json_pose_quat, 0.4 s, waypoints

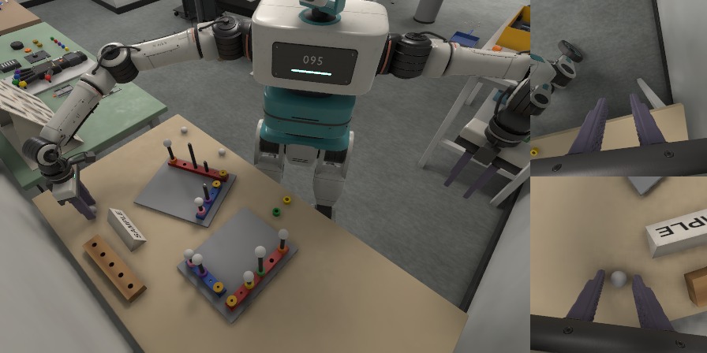R 445 -618 21, 0 0 -100, 84 54 0, 45. L 310 400 227, 0 0 -100, 60 80 0, 37. Base. Camera 837 20 804, -62 -13 -77, -20 98 0
{"right": {"position": [0.445, -0.618, 0.021], "rotation": [0.002, -0.480, -0.877, 0.000], "gripper": 0.045}, "left": {"position": [0.310, 0.400, 0.227], "rotation": [0.000, -0.317, -0.948, 0.001], "gripper": 0.037}, "base": [0.000, 0.000, 0.000]}

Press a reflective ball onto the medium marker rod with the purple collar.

{"right": {"position": [0.444, -0.619, 0.014], "rotation": [0.002, -0.480, -0.877, -0.001]}}
